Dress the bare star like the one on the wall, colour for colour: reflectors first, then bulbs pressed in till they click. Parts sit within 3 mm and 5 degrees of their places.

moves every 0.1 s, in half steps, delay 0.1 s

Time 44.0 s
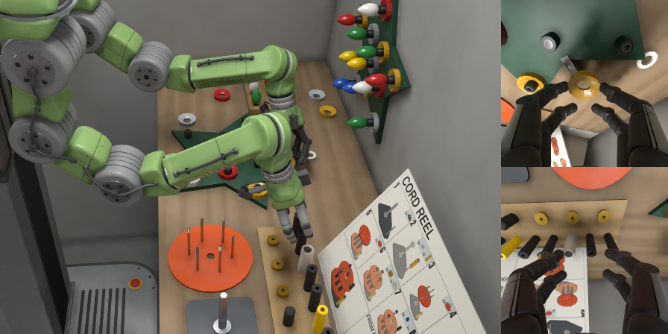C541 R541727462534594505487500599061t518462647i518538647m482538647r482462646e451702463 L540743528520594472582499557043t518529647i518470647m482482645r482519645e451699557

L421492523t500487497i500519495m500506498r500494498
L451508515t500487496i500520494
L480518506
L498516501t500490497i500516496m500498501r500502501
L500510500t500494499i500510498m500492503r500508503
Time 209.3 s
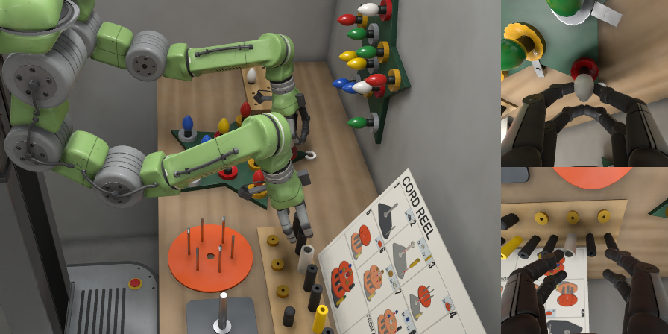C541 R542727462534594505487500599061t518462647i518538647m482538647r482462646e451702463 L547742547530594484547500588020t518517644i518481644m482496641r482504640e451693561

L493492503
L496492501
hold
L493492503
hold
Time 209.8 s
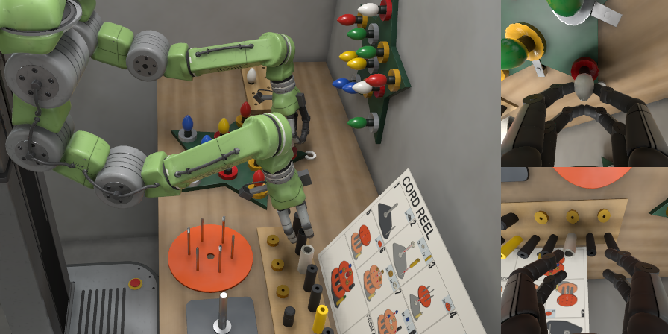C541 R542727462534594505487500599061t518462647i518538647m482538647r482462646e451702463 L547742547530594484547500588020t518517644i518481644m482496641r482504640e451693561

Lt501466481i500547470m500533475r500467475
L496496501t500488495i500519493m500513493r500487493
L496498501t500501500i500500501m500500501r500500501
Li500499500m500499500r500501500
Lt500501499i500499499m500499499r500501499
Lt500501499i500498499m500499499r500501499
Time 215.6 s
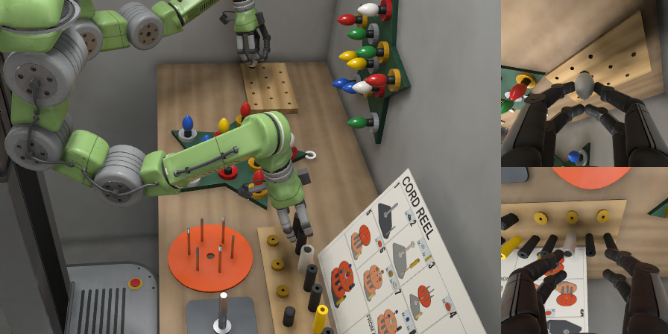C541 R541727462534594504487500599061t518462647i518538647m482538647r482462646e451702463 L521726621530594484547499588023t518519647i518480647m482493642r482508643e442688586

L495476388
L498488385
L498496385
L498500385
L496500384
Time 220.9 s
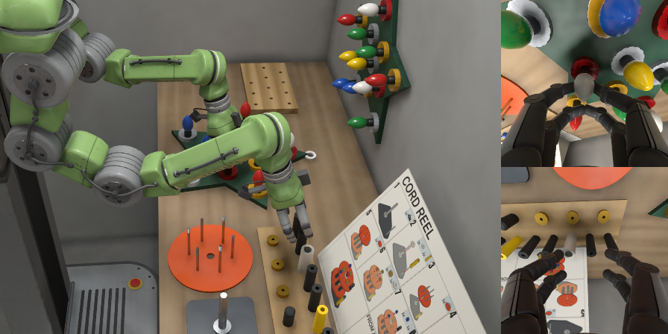C541 R541727462534594505487500599061t518462647i518538647m482538647r482462646e452702463 L508742524530594484548500588020t518517644i518481645m482496640r482505641e418697561

L495494503
L495492503
hold
hold
L495496503t500466480i500548468m500533474r500466474
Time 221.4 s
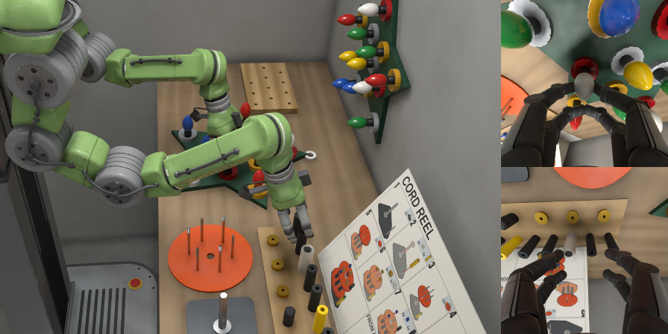C541 R542727462534594505487500599061t518462647i518538647m482538647r482462646e451702463 L508742524530594484548500588020t518517645i518481645m482496640r482505641e417697561

L495498503t500487495i500519493m500513493r500487493
Lt500501500i500500501m500500501r500500501
Lt500501500i500499500m500499500r500501500
Lt500501500i500499500m500499500r500501500
L494496501500498500500t500501499i500499499m500499499r500501499
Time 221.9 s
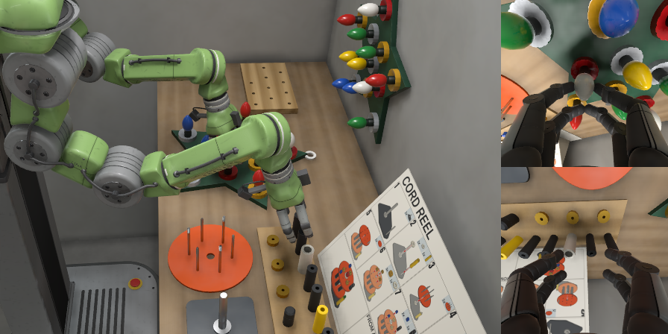C541 R541727462534594505487500599061t518462647i518538647m482538647r482462646e451702463 L507741525530594484548500588025t518520645i518479647m482494642r482508643e417697561

L476478497500492500500t500505500i500496500m500493501r500507501
Re502498500 L454456493500484500500t501514501i500488500m500480504r500519503e473500508
L430436490500476500500t501515500i500490500m500479504r500520503
L414428488500470500500t500509501m500482503r500517503
L407424487500468500500t500501500i500498500
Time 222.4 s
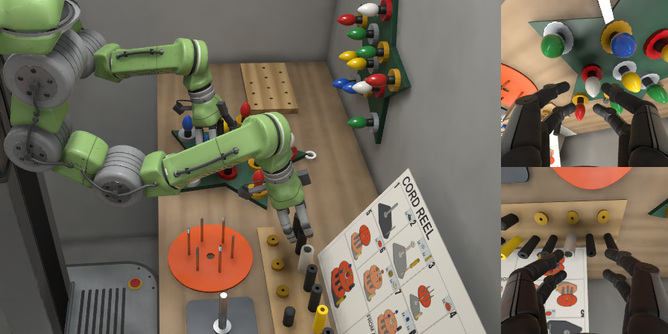C541 R541727462534594505487500599061t518462647i518538647m482538647r482462646e451702463 L497732523532594488536500593049t519534646i518469646m482476645r482525645e412696563

L407426487500468502500t500497501m500494501r500505501
L409428487500468502500
L412434488500470502500
L430452490500476502500
L452470493501482502500
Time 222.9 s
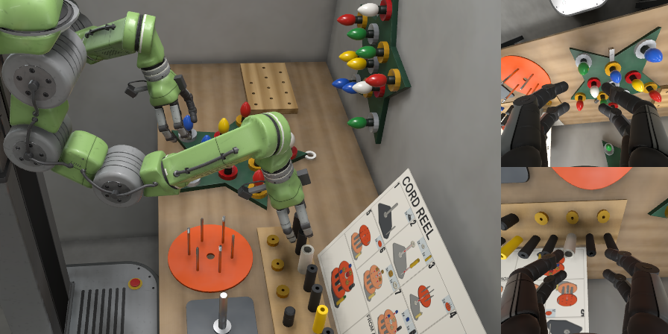C541 R541727462534594505487500599061t518462647i518538647m482538647r482462646e451702463 L475714520535594496509500600049t519532647i518468646m482468646r482531646e404689571

L474486496501490502500
Le511528488
hold
hold
hold
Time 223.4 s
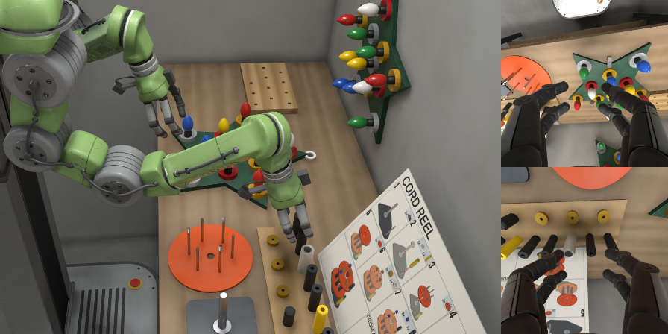C541 R541727462534594505487500599061t518462647i518538647m482538647r482462646e451702463 L470711520534594499503500600049t519532647i518468646m482468646r482531646e405689572

Le503518495
Le506526491
Le506522493
Le505518495
Le505518495
Le505518495
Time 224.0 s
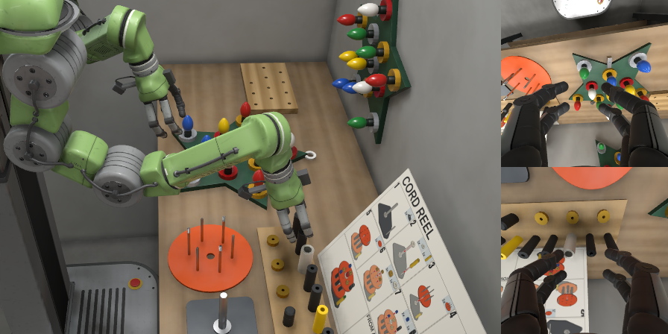C541 R541727462534594505487500599061t518462647i518538647m482538647r482462646e451702463 L470711520534594499503500600049t519532647i518468646m482468646r482531646e405690571

Le505518495
hold
hold
Le505518495
Le505518495
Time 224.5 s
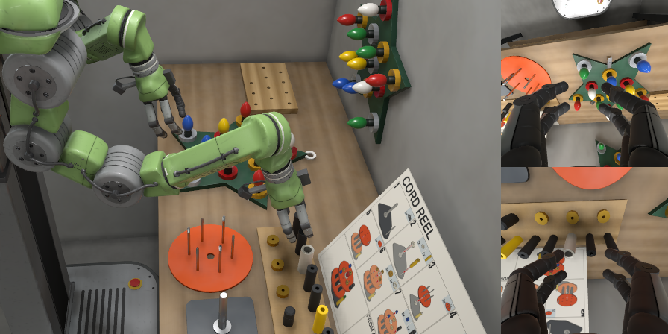C541 R541727462534594505487500599061t518462647i518538647m482538647r482462646e451702463 L470711520534594499503500600049t519532647i518468646m482468646r482531646e405690571

Le505518495
Le505518495
Le505518495
Le505518495
Le505518495
Le505518495
Le505518495
Le505518495
Le505518495
Le505518495
Le505518495
Le505518495
Le505518495
Le505518495
Le505518495
Le505518495
Le505518495
Le505518495
Le505518495
Le505518495
Le505518495
Le505518495
Le505518495
Le505518495
Le505518495
Le505518495
Le505518495
Le505518495
Le505518495
Le505518495
Le505518495
Le505518495
Le505518495
Le505518495
Le505518495
Le505518495
Le505518495
Le505518495
Le505518495
Le505518495
Le505518495
Le505518495
Le505518495
Le505518495
Le505518495
Le505518495
Le505518495
Le505518495
Le505518495
Le505518495
Le505518495
Le505518495
Le505518495
Le505518495
Le505518495
Le505518495
Le505518495
Le505518495
Le505518495
Le505518495
Le505518495
Le505518495
Le505518495
Le505518495
Le505518495
Le505518495
Le505518495
Le505518495
Le505518495
Le505518495
Le505518495
Le505518495
Le505518495
Le505518495
Le505518495
Le505518495
Le505518495
Le505518495
Le505518495
Le505518495
Le505518495
Le505518495
Le505518495
Le505518495
Le505518495
Le505518495
Le505518495
Le505518495
Le505518495
Le505518495
Le505518495
Le505518495
Le505518495
Le505518495
Le505518495
Le505518495
Le505518495
Le505518495
Le505518495
Le505518495
Le505518495
Le505518495
Le505518495
Le505518495
Le505518495
Le505518495
Le505518495
Le505518495
Le505518495
Le505518495
Le505518495
Le505518495
Le505518495
Le505518495
Le505518495
Le505518495
Le505518495
Le505518495
Le505518495
Le505518495
Le505518495
Le505518495
Le505518495
Le505518495
Le505518495
Le505518495
Le505518495
Le505518495
Le505518495
Le505518495
Le505518495
Le505518495
Le505518495
Le505518495
Le505518495
Le505518495
Le505518495
Le505518495
Le505518495
done
